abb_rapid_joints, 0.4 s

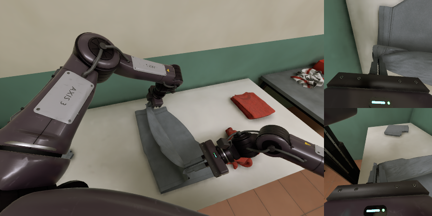R joints 70 63 -92 123 -46 36 35, 281 -43 164, -43 77 -46, 87 49 0, 6. L joints 104 7 -135 69 -75 9 91, 595 214 110, 11 46 -88, -82 -46 -34, 3. Torso joints 738. Base. Head 14 49. Camera 132 18 646, 64 16 -75, 25 -97 0
T_ROB_R: MoveAbsJ [70.0,63.1,-91.9,122.9,-46.0,36.1,34.5], vmax, fine, tool0;
T_ROB_R: g_MoveTo 6.0;
T_ROB_L: MoveAbsJ [104.4,6.9,-135.2,68.6,-74.7,9.2,91.2], vmax, fine, tool0;
T_ROB_L: g_MoveTo 3.0;
Set_torso [738.1];
Set_base [0.0,0.0,0.0];
Set_head [14.3,48.7];

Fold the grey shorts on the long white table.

T_ROB_R: MoveAbsJ [70.0,62.8,-95.6,116.9,-48.2,36.6,26.8], vmax, fine, tool0;
T_ROB_R: g_MoveTo 6.5;
T_ROB_L: MoveAbsJ [99.8,1.5,-136.2,59.7,-74.8,11.2,89.2], vmax, fine, tool0;
T_ROB_L: g_MoveTo 1.1;
